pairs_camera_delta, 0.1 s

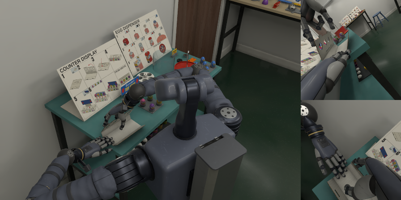R -149 127 1443, 6 86 50, -94 -13 33, 65, tips 15 35 124, 24 118 118, 4 113 125, -9 34 65, -20 34 60. L -243 282 1480, 20 56 80, -59 72 -36, 30, tips 55 -104 74, 27 -143 97, 5 -154 101, -17 -145 98, -40 -123 85. Base. Camera 1914, 1 -77 -64

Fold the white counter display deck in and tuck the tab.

R: position x=+13 y=+23 z=+3 rotation rx=-0.5 ry=-3.2 rz=+3.9 grip=-1 thumb thumb_x=+0 thumb_y=+0 thumb_z=+0 index index_x=+0 index_y=+0 index_z=+0 middle middle_x=+0 middle_y=+0 middle_z=+0 ring ring_x=+0 ring_y=+0 ring_z=-1 little little_x=+1 little_y=+0 little_z=+0 | L: position x=-4 y=+21 z=+8 rotation rx=-5.5 ry=-1.4 rz=+1.8 grip=-16 thumb thumb_x=+0 thumb_y=+0 thumb_z=+0 index index_x=-1 index_y=+9 index_z=+9 middle middle_x=+0 middle_y=+28 middle_z=+22 ring ring_x=+0 ring_y=+10 ring_z=+10 little little_x=+0 little_y=-1 little_z=-1 | base forward=+0 left=+0 turn_left=+0.0
